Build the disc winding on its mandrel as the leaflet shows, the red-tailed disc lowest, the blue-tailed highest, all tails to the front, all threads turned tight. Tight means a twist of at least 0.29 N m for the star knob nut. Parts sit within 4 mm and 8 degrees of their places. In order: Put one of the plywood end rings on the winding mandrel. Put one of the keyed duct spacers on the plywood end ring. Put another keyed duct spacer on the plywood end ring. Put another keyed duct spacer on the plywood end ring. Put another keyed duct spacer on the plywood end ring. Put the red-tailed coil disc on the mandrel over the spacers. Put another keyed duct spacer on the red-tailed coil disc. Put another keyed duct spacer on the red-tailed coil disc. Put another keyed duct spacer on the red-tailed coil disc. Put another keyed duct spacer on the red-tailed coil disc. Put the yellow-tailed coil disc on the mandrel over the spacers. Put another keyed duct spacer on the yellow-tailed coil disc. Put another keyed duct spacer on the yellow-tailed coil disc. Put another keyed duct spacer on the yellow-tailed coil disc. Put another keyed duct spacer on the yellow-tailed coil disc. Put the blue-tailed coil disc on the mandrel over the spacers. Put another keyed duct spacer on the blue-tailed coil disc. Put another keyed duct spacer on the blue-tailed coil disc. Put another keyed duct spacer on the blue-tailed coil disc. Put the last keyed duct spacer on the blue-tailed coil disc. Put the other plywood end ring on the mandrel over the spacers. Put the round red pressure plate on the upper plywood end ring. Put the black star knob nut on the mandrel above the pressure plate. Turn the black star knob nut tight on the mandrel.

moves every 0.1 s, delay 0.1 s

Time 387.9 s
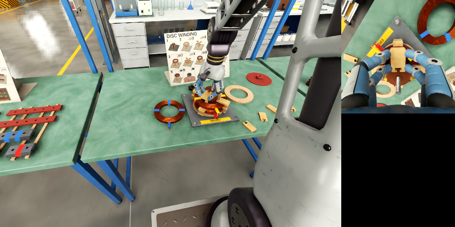C546 R540597373500600500418500557026t519479646i518521646m482521645r482479646e543477298

R501502500
R501504501
R501505501
R500505501
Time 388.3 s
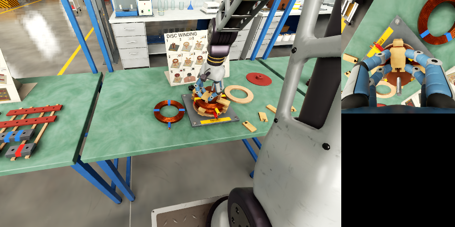C546 R540598373500600500418499558026t519479646i518521646m482521645r482479646e543478299

R500506500
R500508500
R500513499
R500519500
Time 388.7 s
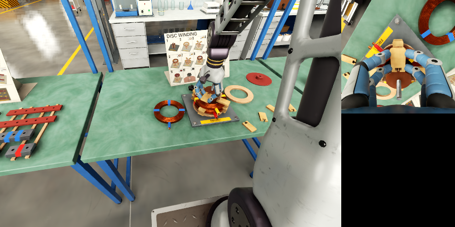C546 R540601373500600500418499558026t519479646i518521646m482521645r482479646e543479301

R500520500
R500517500
R500510500
hold
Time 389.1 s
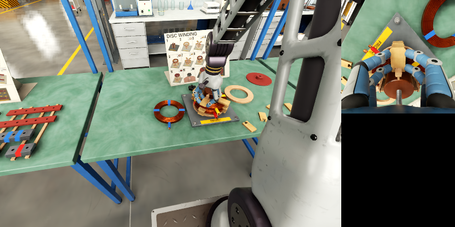C546 R540609373500600500418499558026t519479646i518521646m482521645r482479646e543481305

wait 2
R500500500t500513495i500481493m500482494r500519493
R500501500t500505498i500493498m500494498r500507498
Rt500499500i500501500m500500501r500499500
R500500500m500501500
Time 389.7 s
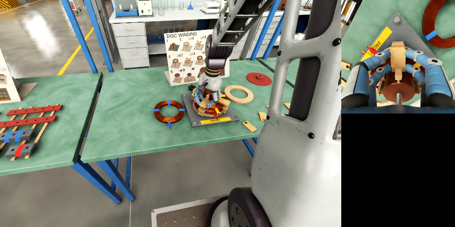C546 R540609373500600500418499558028t519478646i518522646m482522646r482478646e543481306

R500499500t500499500r500499500
R500499500t500499500i500501500m500501500
Rt500497500i500502500m500502500r500498500
Rt500493500i500507500m500507500r500493500
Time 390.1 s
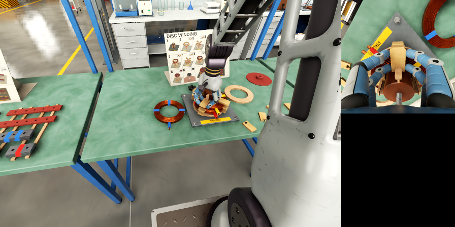C546 R540609373500600500418499558032t519476646i518524646m482524646r482476646e543481305

Rt500490500i500510500m500511500r500489500
Rt500489500i500512500m500513500r500487500
Rt500489500i500512500m500513500r500488500
Rt500490500i500511500m500510500r500490500
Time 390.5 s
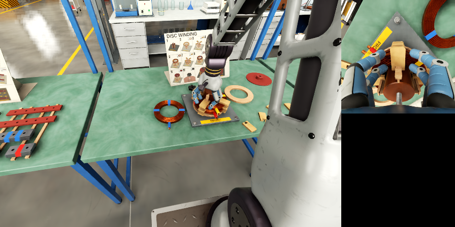C546 R540609373500600500418499558056t519464646i518536646m482537646r482464646e543481305

R500496500t500499500i500501500m500501500r500499500
R499482500t500499500i500502500m500501500r500499500
R495469499t500497500i500504500m500503500r500496500
R479469496500499500500t500492500i500508500m500508500r500492500
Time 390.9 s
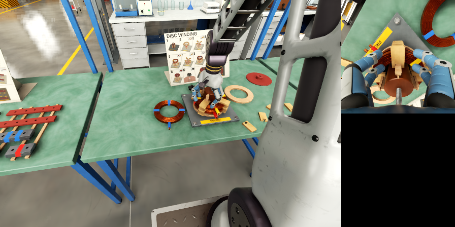C546 R540602373500600501418499558065t519459646i518540646m482540646r482460646e542479301

R462481493500498501500t500489500i500511500m500511500r500489500
R447502490500497501500t500489500i500512500m500512500r500488500
R442519489499496500500t500489500i500512500m500512500r500488500
R440529488499496500500t500489500i500512500m500512500r500488500
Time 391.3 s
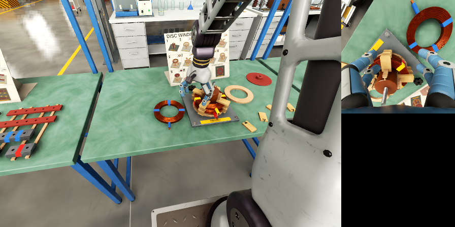C546 R521601369499600500416499554092t519446646i518554647m482554647r482446647e535478299

R443530488500496501500t500488500i500511500m500512500r500488500
R449529489500497501500t500489500i500511500m500511500r500488500
R457526491500498501500t500489500i500511500m500511500r500489500
R468522494500498501500t500491500i500512499m500511499r500489499
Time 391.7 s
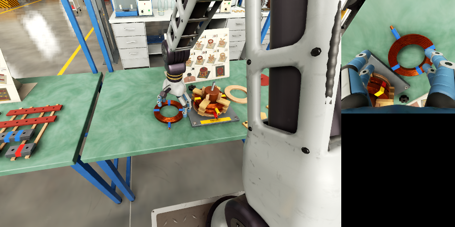C546 R499613365500600500414500551120t519432646i518568647m482568647r482431647e524482304

R478518496t500490498i500511497m500511497r500489497
R489511498t500489495i500511495m500511495r500489495
Rt500488493i500511493m500511493r500489493
Rt500487492i500512492m500512492r500489492
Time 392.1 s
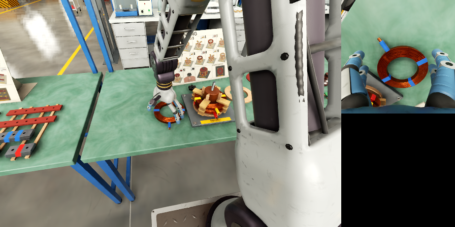C546 R493618363499600500413499550126t519418642i518581642m482581642r482419642e520485307

Rt500489492i500512492m500512492r500488492
R500500500t500489491i500513492m500513492r500487492
Rt500489491i500513492m500513492r500486492
Rt500491492i500510493m500510493r500490493
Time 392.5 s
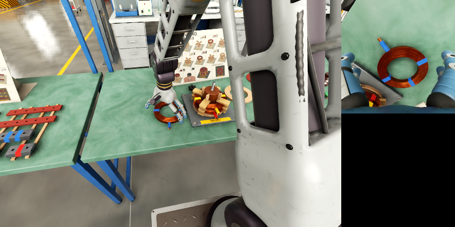C546 R493618363499600500413499550126t519404632i518596633m482596633r482403633e520485307

hold
Rm500503498r500498498
hold
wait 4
R503500509500505500500
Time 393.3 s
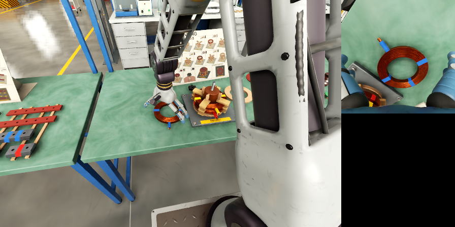C546 R494618363499600500413499550126t519399627i518600630m482603629r482398629e520485307

R506501519500512499500
R508502526500517499500
R508501527500519500500
R508500525500517500500
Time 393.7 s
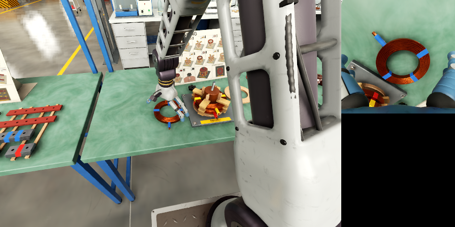C546 R496618371499600500423500564126t519399627i518600630m482603629r482398629e521488312

R506501520500513500500
R503501512
hold
hold
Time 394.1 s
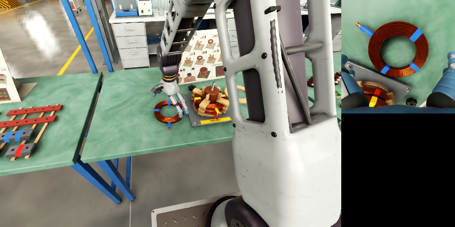C546 R498618378499600500434500575126t519399627i518600630m482603629r482398629e522490315

hold
R500514499500501499500
R500527499
R500531500500500500500
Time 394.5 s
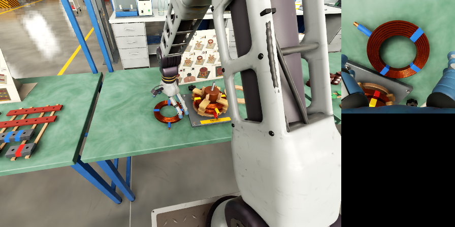C546 R498624378500600500434500575126t519399627i518600630m482603629r482398629e520492318

R500523500
R500514500
hold
R500500499
